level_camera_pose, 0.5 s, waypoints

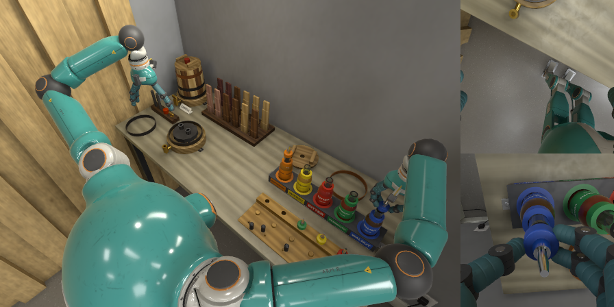R 437 712 440, -3 100 3, -71 -4 70, 21, tips 0 -18 144, 12 21 146, -12 19 146. L -307 553 788, 0 100 0, 94 0 -33, 126, tips 0 75 145, 12 -74 147, -12 -74 147. Base. Camera 1726, -4 72 69, 100 5 0
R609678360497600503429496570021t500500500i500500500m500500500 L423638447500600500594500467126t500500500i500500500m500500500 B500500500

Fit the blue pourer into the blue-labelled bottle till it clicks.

R609684360497600503429496570006t500524488i500479491m500479491
